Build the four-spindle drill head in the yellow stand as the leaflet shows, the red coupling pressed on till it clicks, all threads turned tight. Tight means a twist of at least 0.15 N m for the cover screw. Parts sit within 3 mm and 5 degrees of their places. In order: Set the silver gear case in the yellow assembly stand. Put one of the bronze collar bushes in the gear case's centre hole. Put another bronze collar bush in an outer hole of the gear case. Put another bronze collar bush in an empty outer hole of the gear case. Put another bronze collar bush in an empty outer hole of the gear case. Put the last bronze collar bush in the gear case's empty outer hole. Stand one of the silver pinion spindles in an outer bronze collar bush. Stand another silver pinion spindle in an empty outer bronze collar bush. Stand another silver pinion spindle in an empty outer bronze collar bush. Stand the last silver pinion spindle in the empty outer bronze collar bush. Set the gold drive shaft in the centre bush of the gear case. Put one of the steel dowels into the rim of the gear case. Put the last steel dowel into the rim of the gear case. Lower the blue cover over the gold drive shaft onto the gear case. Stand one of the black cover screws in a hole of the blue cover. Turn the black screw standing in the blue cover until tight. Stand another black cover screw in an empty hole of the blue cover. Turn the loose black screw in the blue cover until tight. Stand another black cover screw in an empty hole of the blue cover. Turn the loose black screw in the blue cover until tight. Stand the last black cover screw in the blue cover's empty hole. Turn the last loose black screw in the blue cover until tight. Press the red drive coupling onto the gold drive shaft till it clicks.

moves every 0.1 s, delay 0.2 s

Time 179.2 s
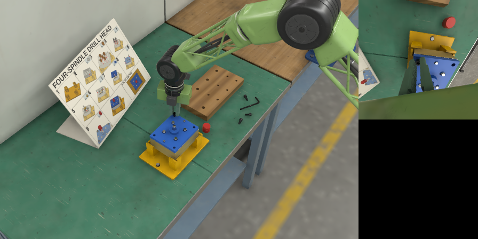C549 R495774493500600500591500459010e575638452

R499500500501540500500
R499500500501540500500
R499500500500540500500
R499500500500540500500
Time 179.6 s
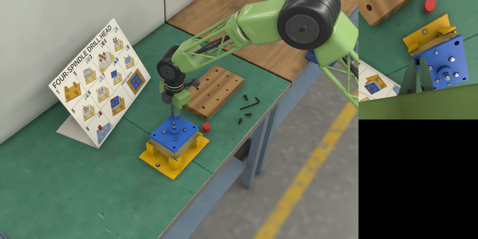C549 R495774493500600500551500414010e575638452

R499500500500540500500
R499500500500541500500
R499500500500536500510
R499500500500520500508
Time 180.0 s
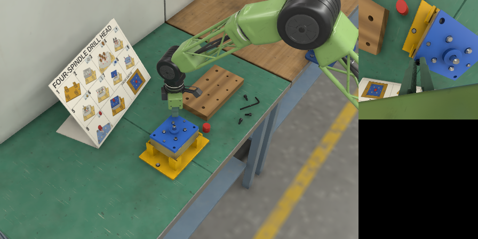C549 R495774493500600500491500400010e575638452

hold
hold
hold
hold
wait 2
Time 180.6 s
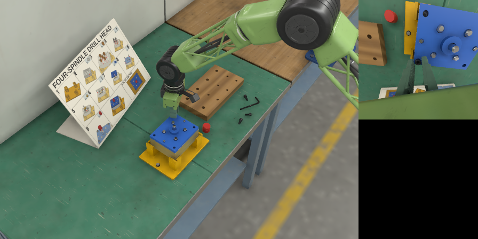C549 R495774493500600500474500404018e575638452

R501500500
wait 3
R500501500500483500500
R500501500500466500500
R500500500500461500500
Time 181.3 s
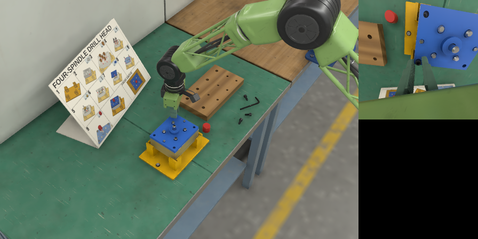C549 R495774493500600500477500403018e575638452

R500499500500461500500
R500500500500461500500
R500501500500461500500
R500500500500461500500
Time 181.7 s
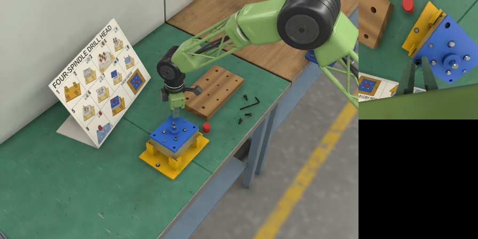C549 R495774493500600500529500404018e575638452

R500499500500461500500
R500500500499461500500
R500501500499461500500
R500500500500461500500
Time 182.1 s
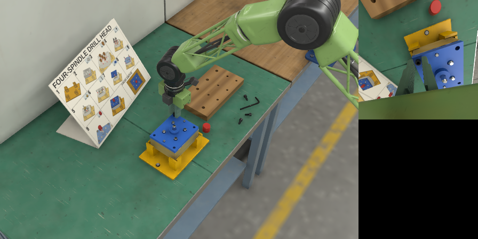C549 R495774493500600500578500437018e575638452

R500499500500460500500
R500500500500460500500
R500501500500461500500
R500500500500461500500
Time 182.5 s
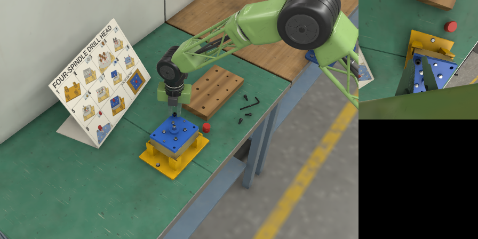C549 R495774492500600500600500493018e575638452

R500500500500461500500
R500500500500461500500
R500500500500461500500
R500500500500461500500
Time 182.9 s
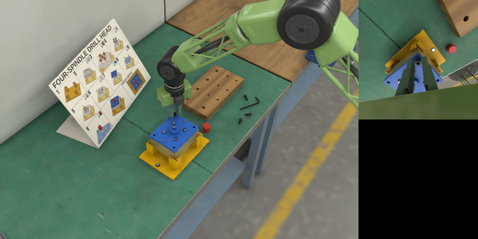C549 R495774493500600500582500557018e575638452

R500500500500461500500
R500500500500461500500
R500500500500461500500
R500500500500461500500
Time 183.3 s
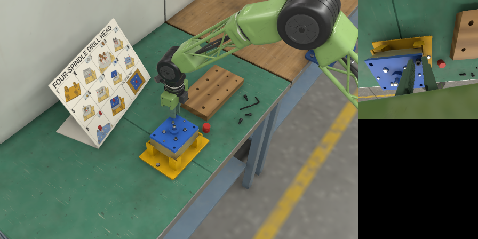C549 R495774492500600500535500594018e575638452

R500500500500461500500
R500500500500460500500
R500500500500460500500
R500500500500461500500
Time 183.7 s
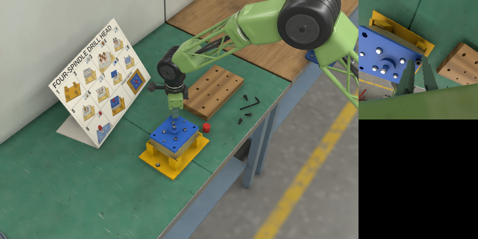C549 R495774493500600500476500597018e575638452

R500500500500461499500
R500500500500461499500
R500500500500461500500
R500500500500461500500
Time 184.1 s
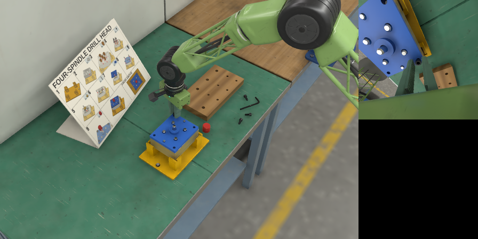C549 R495774493501600500425500566018e575638452

R500500500500461500500
R500500500500461500500
R500500500499461500500
R500500500499462500482
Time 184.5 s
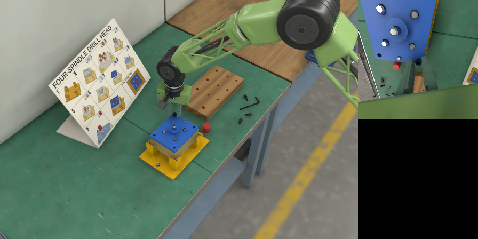C549 R495774492500600500401500512018e575638452

R500500501500476500500
R500499500500492500500
hold
hold
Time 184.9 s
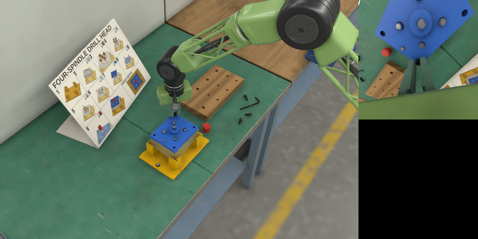C549 R495774493501600500405501468011e575638452

hold
hold
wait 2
R500500500500516500500
R500500500500533500500
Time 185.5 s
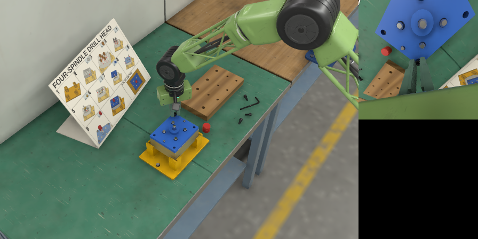C549 R495774493501600500405501468010e575638452

R500500500501539500500
R500500500501539500500
R500500500500539500500
R500500500500540500500
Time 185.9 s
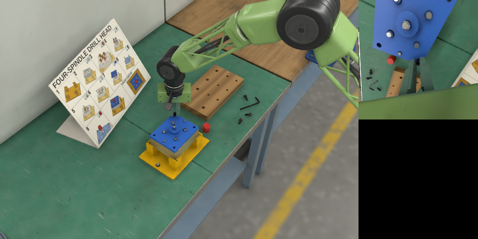C549 R495774493501600500401501515010e575638452

R500500500500540500500
R500500500500539500500
R500500500500539500500
R500500500500539500500
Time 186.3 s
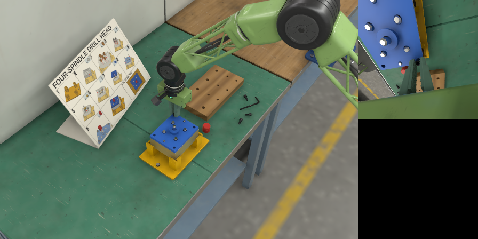C549 R495774493500600500427501569010e575638452

R500500500500539500500
R500500500500539500500
R500500500500539500500
R500500500500539500500
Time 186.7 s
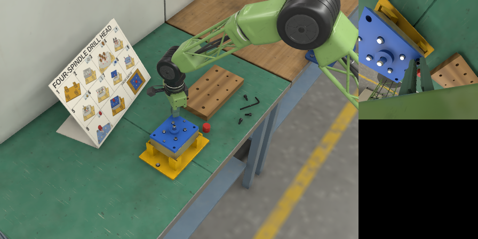C549 R495774493500600500472500596010e575638452

R500500500500539500500
R500500500500539500500
R500500500500540500500
R500500500500540499500
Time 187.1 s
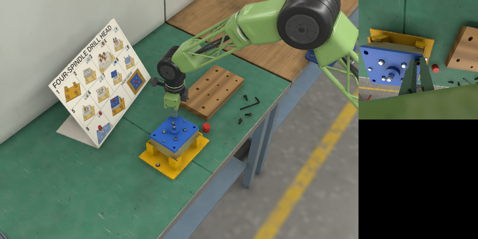C549 R495774493500600500538500592010e575638452

R500500500500539499500
R500500500501539500500
R500500500501539500500
R500500500500539500500
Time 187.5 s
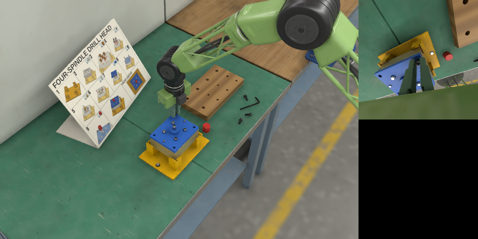C549 R495774493500600500584500554010e575638452

R500500500500539500500
R500500500500539500500
R500500500500539500500
R500500500500539500500
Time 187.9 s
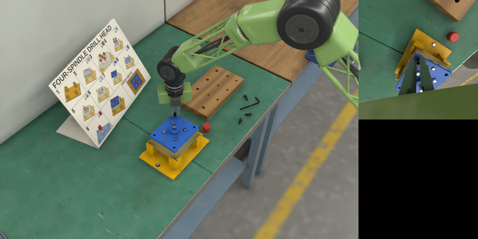C549 R495774493500600500600500497010e575638452

R500500500500539500500
R500500500500540500500
R500500500500540500500
R500500500500539500500
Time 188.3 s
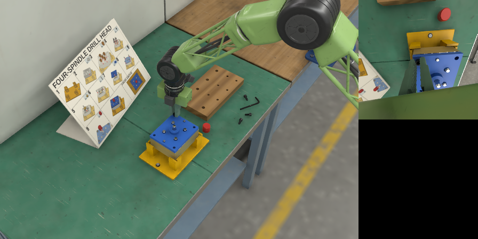C549 R495774493500600500581500441010e575638452

R500500500500539500500
R500500500500539500500
R500500500500539500500
R500500500500539500500
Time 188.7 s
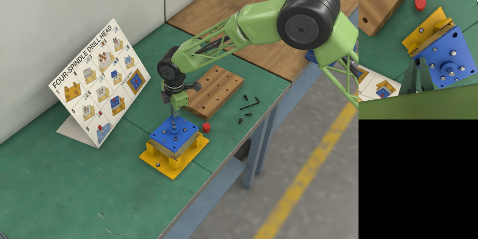C549 R495774493500600500539500408010e575638452

R500500500500537500510
R500500500500524500508
R500500500500509500500
hold
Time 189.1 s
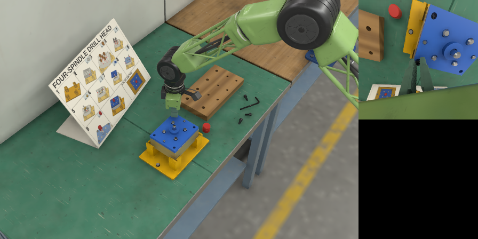C549 R495774493500600500477500403013e575638452

hold
hold
R500500500500483500500
R500500500500466500500
R500500500500461500500
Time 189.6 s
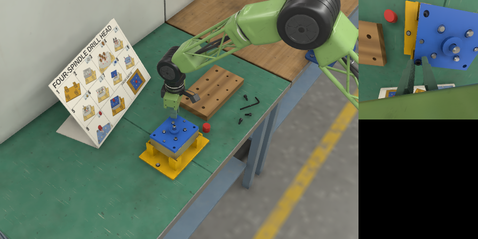C549 R495774493500600500477500403018e575638452

R500500500500461500500
R500500500500461500500
R500500500500461500500
R500500500500461500500
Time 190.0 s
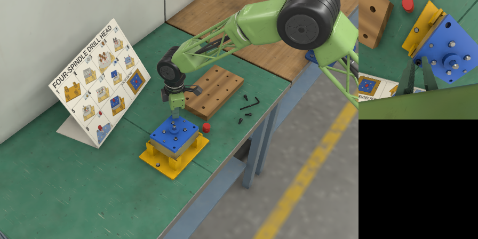C549 R495774493500600500536500407018e575638452

R500500500500461500500
R500500500500461500500
R500500500500461500500
R500500500500460500500
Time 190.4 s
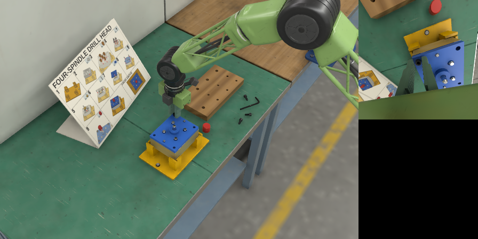C549 R495774493500600500582500443018e575638452

R500500500500460500500
R500500500500461500500
R500500500500461500500
R500500500500461500500
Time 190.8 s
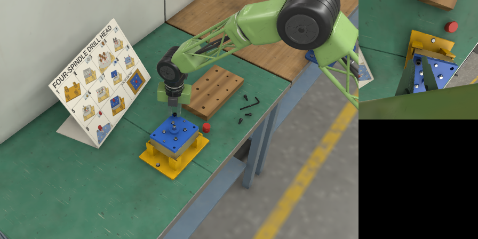C549 R495774493500600500600500493018e575638452

R500500500500461500500
R500500500500461500500
R500500500500461500500
R500500500500461500500
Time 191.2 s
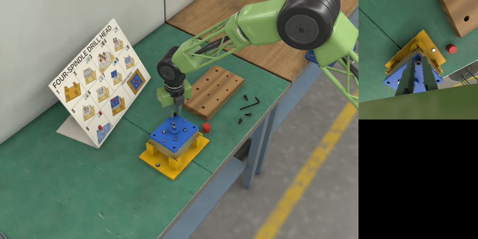C549 R495774493500600500582500557018e575638452

R500500500500461500500
R500500500500461500500
R500500500500461500500
R500500500500461500500
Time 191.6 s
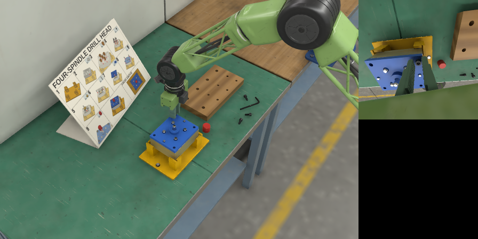C549 R495774493500600500535500594018e575638452

R500500500500460500500
R500500500500460500500
R500500500500461500500
R500500500500461500500
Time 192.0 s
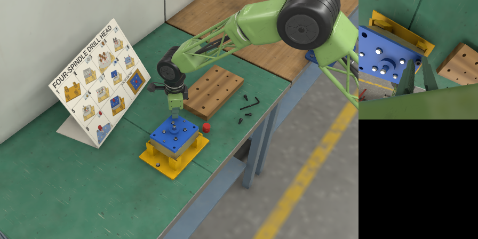C549 R495774493500600500475500597018e575638452

R500500500500461500500
R500500500500461500500
R500500500500461500500
R500500500500461500500
